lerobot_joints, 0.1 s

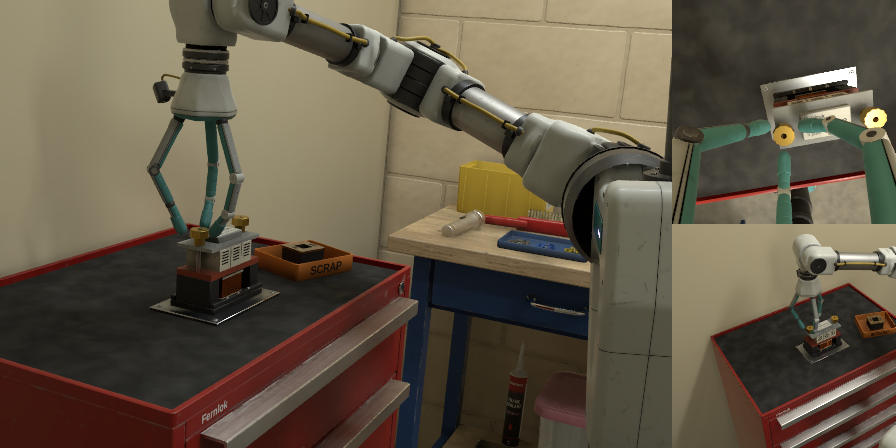R joints 115 42 -87 103 108 -103 -154, 576 -171 123, 0 0 -100, -79 -61 0, 36, tips 0 -24 200, 22 12 200, -21 12 199. Torso joints 295. Base. Camera 154 866 392, 22 -95 -22, -97 -24 7
{"j1.pos": 114.6, "j2.pos": 41.6, "j3.pos": -86.8, "j4.pos": 103.2, "j5.pos": 108.4, "j6.pos": -102.7, "j7.pos": -153.7, "grip.pos": 21, "thumb_x.pos": 0.0, "thumb_y.pos": -24.0, "thumb_z.pos": 199.6, "index_x.pos": 21.6, "index_y.pos": 12.3, "index_z.pos": 199.7, "middle_x.pos": -21.2, "middle_y.pos": 12.3, "middle_z.pos": 199.4, "t1.pos": 295.5, "forward.pos": 0.0, "left.pos": 0.0, "turn_left.pos": 0.0}

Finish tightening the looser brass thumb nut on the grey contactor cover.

{"j1.pos": 114.1, "j2.pos": 41.8, "j3.pos": -86.8, "j4.pos": 103.6, "j5.pos": 108.0, "j6.pos": -102.3, "j7.pos": -154.0, "grip.pos": 21, "thumb_x.pos": 0.0, "thumb_y.pos": -23.8, "thumb_z.pos": 199.7, "index_x.pos": 21.4, "index_y.pos": 12.4, "index_z.pos": 199.8, "middle_x.pos": -21.3, "middle_y.pos": 12.2, "middle_z.pos": 199.4, "t1.pos": 295.5, "forward.pos": -0.1, "left.pos": -0.1, "turn_left.pos": 0.0}
